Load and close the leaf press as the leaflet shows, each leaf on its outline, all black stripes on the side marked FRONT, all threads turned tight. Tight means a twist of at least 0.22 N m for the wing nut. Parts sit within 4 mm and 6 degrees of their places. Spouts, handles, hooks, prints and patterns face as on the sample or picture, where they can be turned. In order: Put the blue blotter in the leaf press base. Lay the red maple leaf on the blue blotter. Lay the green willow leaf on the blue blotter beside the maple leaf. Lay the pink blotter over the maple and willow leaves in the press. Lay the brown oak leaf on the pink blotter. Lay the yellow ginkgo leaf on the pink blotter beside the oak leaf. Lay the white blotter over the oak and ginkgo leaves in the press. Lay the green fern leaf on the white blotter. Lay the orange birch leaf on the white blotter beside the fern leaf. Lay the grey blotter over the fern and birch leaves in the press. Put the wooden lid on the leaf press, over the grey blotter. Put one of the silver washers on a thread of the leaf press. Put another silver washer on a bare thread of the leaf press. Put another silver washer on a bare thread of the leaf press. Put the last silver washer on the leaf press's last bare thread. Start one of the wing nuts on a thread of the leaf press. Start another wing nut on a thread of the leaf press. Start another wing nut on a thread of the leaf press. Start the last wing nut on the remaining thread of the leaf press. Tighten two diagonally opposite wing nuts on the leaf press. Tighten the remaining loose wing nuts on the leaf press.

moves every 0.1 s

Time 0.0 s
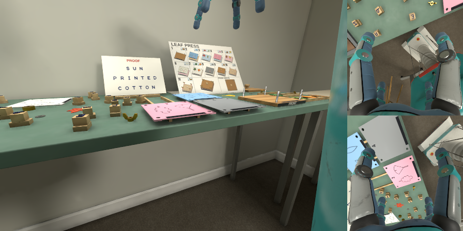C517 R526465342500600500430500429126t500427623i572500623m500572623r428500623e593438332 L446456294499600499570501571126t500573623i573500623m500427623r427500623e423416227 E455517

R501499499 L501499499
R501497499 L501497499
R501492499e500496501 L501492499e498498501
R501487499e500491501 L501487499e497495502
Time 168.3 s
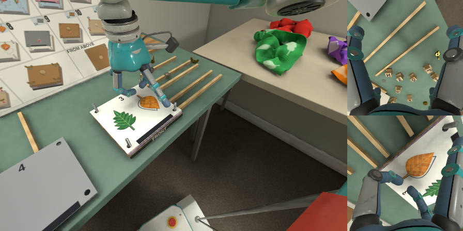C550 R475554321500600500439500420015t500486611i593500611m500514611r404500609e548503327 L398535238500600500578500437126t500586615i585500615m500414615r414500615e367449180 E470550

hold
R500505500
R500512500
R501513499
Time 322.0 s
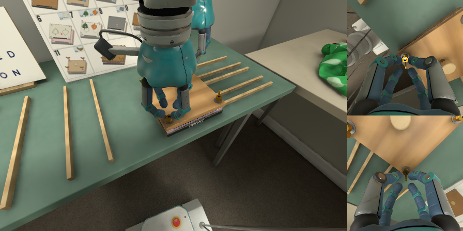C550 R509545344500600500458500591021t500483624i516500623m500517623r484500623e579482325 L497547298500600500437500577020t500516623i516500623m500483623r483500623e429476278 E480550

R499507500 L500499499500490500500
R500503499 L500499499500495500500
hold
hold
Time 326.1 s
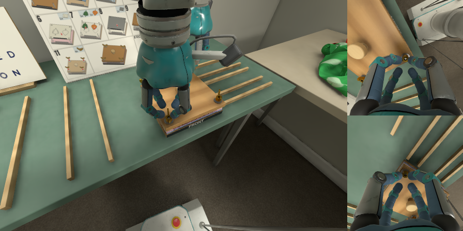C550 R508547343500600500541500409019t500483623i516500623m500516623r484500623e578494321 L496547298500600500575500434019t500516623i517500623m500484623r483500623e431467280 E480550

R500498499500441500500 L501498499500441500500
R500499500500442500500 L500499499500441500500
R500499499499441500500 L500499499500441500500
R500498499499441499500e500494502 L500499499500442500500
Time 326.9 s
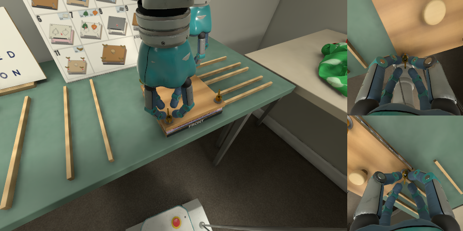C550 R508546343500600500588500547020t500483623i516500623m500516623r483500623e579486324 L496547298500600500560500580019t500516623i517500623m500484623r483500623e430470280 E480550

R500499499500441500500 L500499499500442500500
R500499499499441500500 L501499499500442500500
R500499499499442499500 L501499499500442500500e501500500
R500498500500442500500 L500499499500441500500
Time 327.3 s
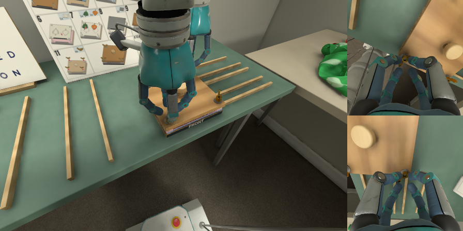C550 R508547343500600500510500599020t500483623i516500623m500516623r483500623e578482325 L497547298500600500468500595019t500516623i517500623m500484623r483500623e430471279 E480550

R501498499500445500500 L500498499500445500500
R501498499500465500500 L500499499500465500500
R500499499500487500500 L500499500500487500500
hold
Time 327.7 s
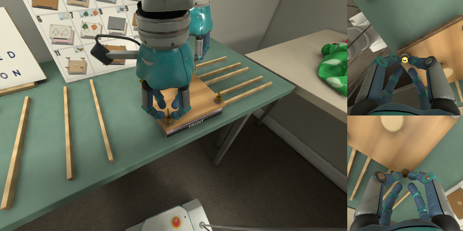C550 R508547343500600500469500595020t500483623i516500623m500516623r483500623e578480326 L496547298500600500432500573019t500516623i517500623m500484623r483500623e430471279 E480550

hold
R500508499500505500500t500503500i497500500m500497500r504500500 L501507499500505500500t500497500i496500500m500503500r503500501
R500515499500512500500t500506498i490500496m500491496r509500496 L500515498500512501500r504500501
R500512499500530500500t500503500i497500500m500497500r503500500 L500512498500530501500t500499499i498500499m500502499r501500500
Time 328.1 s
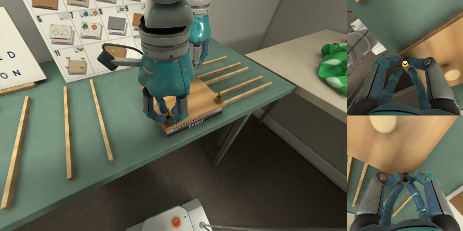C550 R508551343500600500482500598012t500487622i512500622m500512622r487500622e578482325 L496552298500600500442500582016t500514623i514500623m500485623r485500624e430473279 E480550

R500503499501548500500t500506497i489500495m500490495r510500495 L500504499500548500500t500494497i492500496m500508496r507500496
R500499498501557500500t500512493i481500488m500482489r519500489 L500500499500557500500t500492497i490500495m500511495r509500495
R500499498500559501500t500515491i477500484m500479485r523500485 L500499499500559500500t500493497i492500496m500510496r507500496
R500499498500559501500t500495503i505500502m500505503r497500503e501513496 L500498500500559500500t500495498i494500498m500509496r506500498
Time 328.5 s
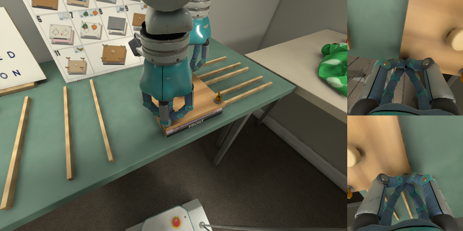C550 R509551343500600500561500579001t500494619i509500621m500509621r491500620e578486324 L496552298500600500522500598009t500511622i508500620m500489622r490500620e431472279 E480550

R499499498500559500500t500493505i506500503m500506504r495500504 L500498499500559499500i495500498r504500498
R499499498500558500500t500490505i507500503m500507504r494500504 L500498499500559499500t500496498
R499500499501559500500t500493503m500507503r495500502 L501499499501559500500
R500499499501559500500t500499500i503500501m500503501r497500501 L501499499501559500500t500497499i496500498m500506498r503500499
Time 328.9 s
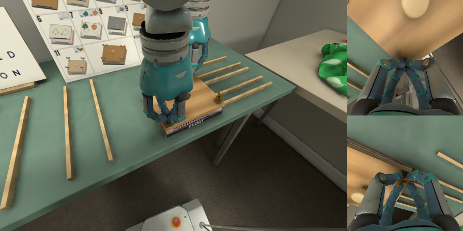C550 R508552343501600500600500504018t500485624i515500624m500515624r485500624e578490323 L496552298500600500589500546008t500510622i508500621m500489622r490500620e432471279 E480550

R500499499501558501500i501500500m500499499 L501499499500559500500t500498499i498500499m500505498r502500499
R500498499501559501500t500502499i499500500r499500500 L500499499500559500500
R500498499500559500500i498500500 L500499499500559500500t500499500i500500499m500502499r499500500
R500499499500558500500r501500500 L500499499500559500500
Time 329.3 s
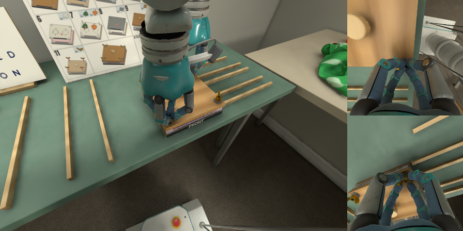C550 R508551343500600499568500427015t500486623i516500624m500514623r484500624e578495321 L496552298500600500592500461009t500511622i509500621m500489622r490500620e432470280 E480550

R500499499501559500500i497500499r502500499 L500499499500559500500t500499500i500499500
R500498499501559500500i497500499e497515493 L500499499500559500500t500499500r498500501
R500499499500559500500i496500498r502500499 L500499499500558500500i501500501m500501500
R500499499500559500500r502500499 L500499499501559500500t500500499i502500501r498500501
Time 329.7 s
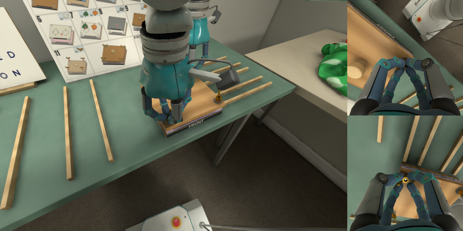C550 R508552343500600500487500401014t500486623i515500624m500514623r485500624e577500318 L497552298500600500530500405010t500511623i509500621m500488623r489500621e432469280 E480550

R500498498501559500500i496500498r502500499 L500499499501559500500r498500501
R499498498501559500500i496500498 L500499499500559500500t500501500i502500501m500501500r498500501
R499498499501559501500i496500498r502500499 L500499499500559500500t500499500m500502499r499500500
R499498499501558501500i496500498 L500499499500559500500i498500499m500504498r502500499
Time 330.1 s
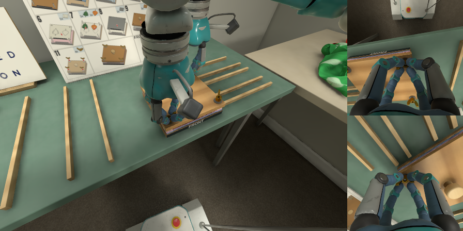C550 R509552343500600500422500438014t500486623i514500623m500514623r486500623e576506315 L497552298500600500456500410011t500512622i511500622m500488623r487500622e433468280 E480550

R499497499500554501500t500497500i500500499m500503500r497500500 L499498499500554500500i498500499m500503498r502500499
R499491499500531500500r496500500 L500491499500531500500t500500499i499500500m500501500r501500500
R499485500500502500500i501500499 L500485499501502500500t500501500i502500501m500499501r498500501
R499485500500472500500i501500499r497500500e504484511 L500486499501473500500t500503500i504500501m500497501r496500501
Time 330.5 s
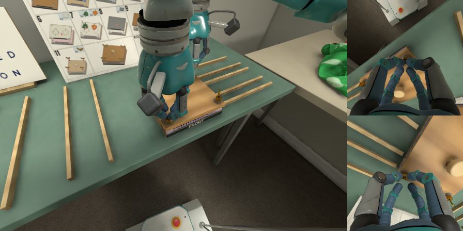C550 R508548343500600500404500473020t500484623i515500622m500516623r483500623e574508314 L496548298500600500424500435011t500512622i510500622m500488623r488500622e432466280 E480550

R500491499500452500500r499500500e508478514 L500492499500452500500i505500501m500495501
R501496499500443500500i502500501r501500500 L501496500499443500500t500504501i505500501m500496500r497500501
R501498499500442500500r501500500 L501497500499442500500r498500501
R501498499500442499500 L500499499500441500500i503500501r498500501
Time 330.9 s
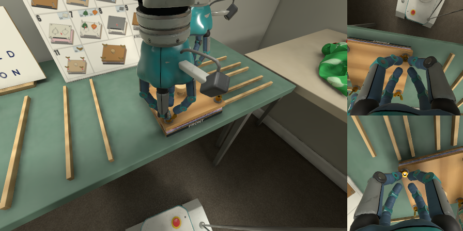C550 R508546343500600500455500410020t500483623i516500623m500517623r483500623e577500319 L497547298500600500497500400019t500516623i515500623m500484623r485500623e432465280 E480550

R500498500500442499500 L500499499500441500500
R500499500499441500500 L500499499500441500500
R501499500499441500500 L500499499500441500500e500498500
R501499499500441500500 L501499499500441500500
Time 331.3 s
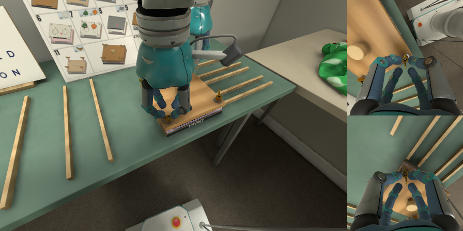C550 R508546343500600500530500404020t500483623i517500623m500517623r483500623e578494321 L496547298500600500567500426019t500516623i516500623m500484623r484500623e432465280 E480550

R500498498500441500500 L500498499500441500500
R500498499500441500500 L500498499500442500500
R500499499499441500500 L500499499500442500500
R501499499500441499500 L501499499500441500500
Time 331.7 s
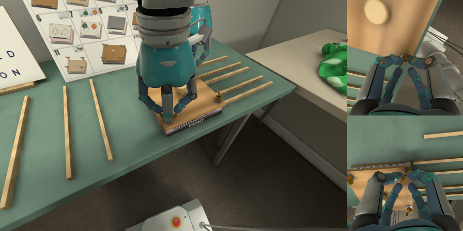C550 R508546343500600500596500472020t500483623i517500623m500517623r483500623e579489323 L496547298500600500599500514019t500516623i516500623m500484623r484500623e432465280 E480550

R501499500500442500500 L501499499500441500500
R500498500500442500500 L500499499500441500500
R500498499499442500500e500495501 L500499500500441500500
R500498499499441500500 L500498500500441500500
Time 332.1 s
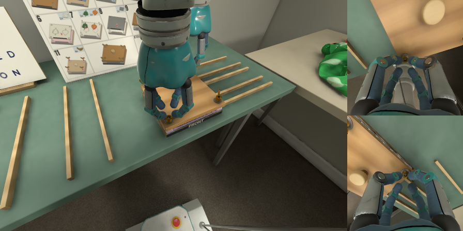C550 R508547343500600500583500555020t500483623i517500623m500517623r483500623e579485324 L496547298500600500552500585019t500516623i516500623m500484623r484500623e432466280 E480550

R501499499500441500500 L501499499500442500500
R501499499500442500500 L500499498500442500500
R500499499500441500500 L500499499500441500500
R500498500500441500500 L500498499500441500500e500498500
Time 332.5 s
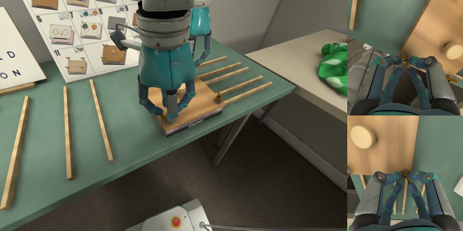C550 R508547343500600500522500598020t500483623i517500623m500517623r483500623e579482325 L496547298500600500479500598019t500516623i516500623m500484623r484500623e431466280 E480550

R501498499500445499500 L501498499500445500500
R500498499500466500500 L501499499500466500500
R500499499500487500500 L500499499500487500500
hold
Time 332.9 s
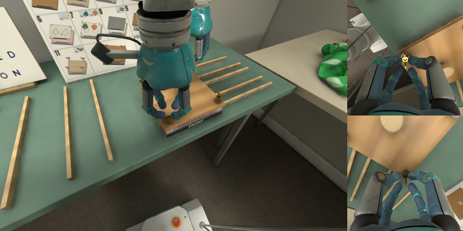C550 R508547343500600500469500595020t500483623i517500623m500517623r483500623e578480326 L496547298500600500432500574019t500516623i516500623m500484623r484500623e432466280 E480550

hold
R500507499500507500500t500503500i497500500m500496500r504500500 L500508499500502500500t500497500i497500500m500503500r503500500
R500515499500516500500t500506498i491500496m500490496r510500496 L500516499500506500500t500494497i491500496m500509496r509500496
R500512499500533500500t500503500i497500500m500497500r503500500 L500513500500526500500t500497500i497500500m500503500r503500500
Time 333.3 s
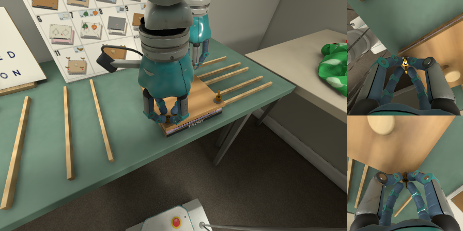C550 R508551343500600500486500599013t500486623i512500622m500513622r488500622e578482325 L496552298500600500439500579011t500513622i512500622m500488622r487500622e432468280 E480550

R500503499500549500500t500506497i490500495m500490495r509500495 L500503500500547500500t500493497i490500495m500510495r510500495
R500500499501557500500t500510495i487500493m500486492r513500493 L500499499500557500500t500488494i482500490m500516490r517500490
R500500499501558500500t500511494i485500491m500483490r515500491 L500499499500560500500t500486491i479500486m500520487r521500486
R500499499501558501500t500507496i491500495m500488493r510500495 L500499500501560500500t500505503i505500503m500495503r497500502
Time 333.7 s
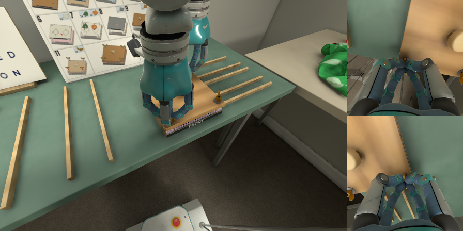C550 R508551343500600500563500577007t500490621i508500620m500510621r491500621e578486324 L496552298500600500518500598002t500507620i509500621m500492620r490500621e433469280 E480550

R500499499500558501500m500488493r510500494 L500499500501559500500t500507504m500494504r496500503
R500499499500559500500m500489494r510500495e501514495 L500499500500560500500t500509504i507500504m500493504r495500503
R500499498500558500500t500505498i492500496m500490495r509500496 L500499500500559500500i506500503
R500499498501558500500t500504498i493500496m500491495r508500496 L500499499500560500500t500501500m500499500r498500501
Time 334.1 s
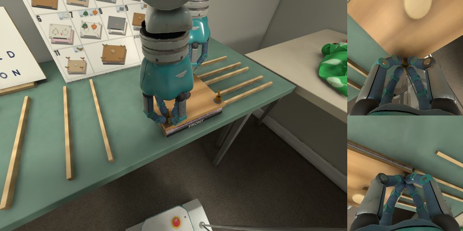C550 R508551343500600500600500502006t500490621i509500620m500510621r491500621e578491323 L496552298500600500587500549017t500516624i515500624m500486624r486500624e433468280 E480550

R500499498501558500500 L500499498500560500500t500498500
R500499498500558501500t500503498i495500497m500493496r506500496 L500499498500560500500t500498499
R500499498500558501500t500501499i496500498m500495497r504500497 L500499499500559500500i500500499
R499499498501558500500i497500499m500496498r503500498 L500499499500559500500i499500499
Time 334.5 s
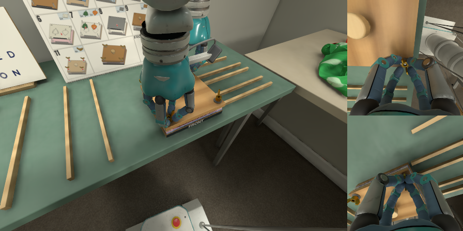C550 R508551343500600500574500433006t500490621i509500620m500509621r491500621e578495321 L496552298500600500597500474014t500514623i516500625m500486623r485500624e433468280 E480550

R499499498501558500500 L500499499500560500500i498500499r501500500
R499499498500558501500t500502499i495500498m500495498r505500498 L500499499500560500500
R499499498500559501500t500503499i494500497m500494497r506500497 L500499500500560499500i497500499r501500499
R499499498500559500500 L500499500500560499500r501500499
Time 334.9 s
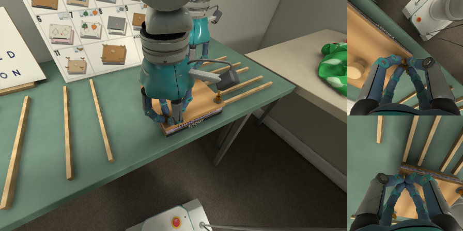C550 R509551343500600500485500401006t500490621i509500621m500509621r491500621e577500319 L496552298500600500530500405014t500514623i515500624m500486623r485500624e433468280 E480550

R499499498500558500500i495500497r505500497 L500499499501559500500i496500499
R499499498501557500500t500502499i496500498m500496498r504500498e495517491 L500499499501559500500r502500499
R499499498501558501500t500501499i497500498m500497498r503500498 L500498499500559500500
R499499499500558501500i498500499m500498499r502500499 L500498500500560500500i496500498
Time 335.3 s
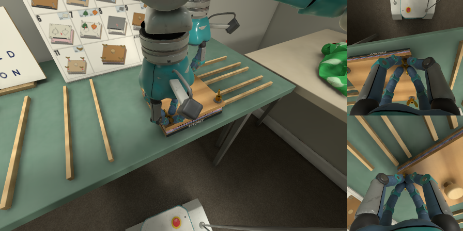C550 R509551343500600500416500447006t500490621i509500621m500509621r491500621e576506315 L496552298500600500446500416014t500514623i515500624m500486623r486500624e433467280 E480550

R499497499500554501500t500500499i499500499r501500499 L500497500500555500500t500503500i500500498m500497500r499500499
R499491499500530500500t500499500i501500500m500501500r499500500 L500492499500531500500r498500499
R499485499500502500500t500496501i505500501m500504501r496500501 L500485499500503500500i501500498
R499486499500473500500t500495502i508500503m500507502r492500503 L500486499500473500500r498500499
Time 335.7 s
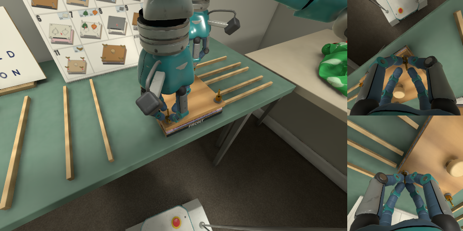C550 R508548343500600500404500473010t500487622i511500621m500511621r489500621e574508314 L496548298500600500424500436019t500516623i515500622m500484623r484500623e433465280 E480550

R500491499500452500500m500507502e508477513 L500492499500452500500i501500500r499500500
R501496500500443500500e509475514 L501496499500443500500i502500501
R501498500500442500500e506481510 L501498499500442500500r500500501e502496500
R501499499500442499500r499500500 L500499499500441500500i501500501
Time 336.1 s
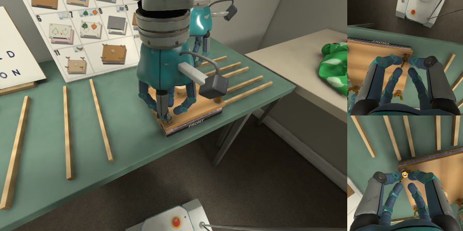C550 R508547343500600500456500410020t500483623i516500623m500516623r484500623e577499319 L496547298500600500497500400020t500517623i516500622m500483623r483500623e432464280 E480550

R500498499500441500500 L500499499500441500500
R500498499499441500500 L500499499500442500500
R501498500499441500500 L500499499500441500500
R501499499500442500500 L500498499500441500500
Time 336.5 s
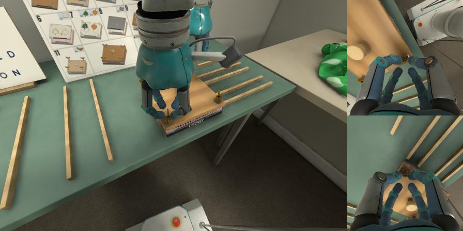C550 R508547343500600499540500409020t500483623i516500623m500517623r483500623e578493322 L496547298500600500574500433020t500517623i517500623m500483623r483500623e433463280 E480550

R500499499500441500500 L500498499500441500500
R500498499500441500500 L500499499500441500500
R500498499500442500500 L500499500500441500500
R500498499500441500500 L501499500500441500500e502497500
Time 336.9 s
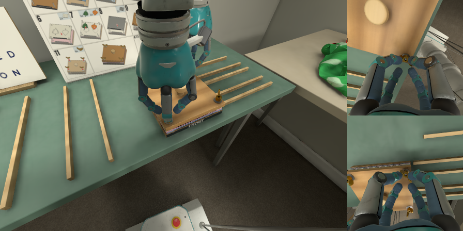C550 R508547343500600500596500472020t500483623i516500623m500517623r483500623e579489323 L496547298500600500599500514020t500517623i517500623m500483623r483500623e433463280 E480550

R501499500500441499500 L501499499500441500500
R501499500500441500500e500494502 L500499499500441500500
R500499499499441500500 L500498499500441499500
R500498499499442500500 L501498499500442500500
